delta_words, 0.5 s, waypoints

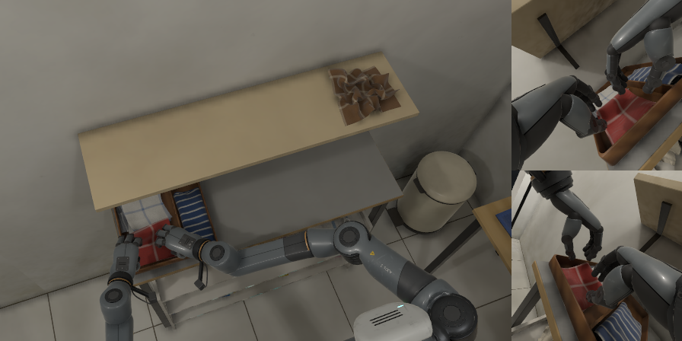R -221 1427 522, -41 89 22, -78 -46 42, 29, tips 17 24 124, 26 70 125, 6 70 124, -15 70 121. L -310 1424 506, -1 88 47, 4 47 -88, 27, tips 17 -25 124, 25 -68 124, 6 -69 125, -15 -69 121. Base. Camera 1501, 2 88 48, 100 -3 0

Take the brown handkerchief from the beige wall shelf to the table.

R right 118 up 65 near 19 tipaway 1 cw 2 tipleft 2 open 5t500497500i500502500m500502500r500502500 L right 6 up 67 near 69 tipaway 2 open 8t500504500i500496500m500496500r500496500 B500500500
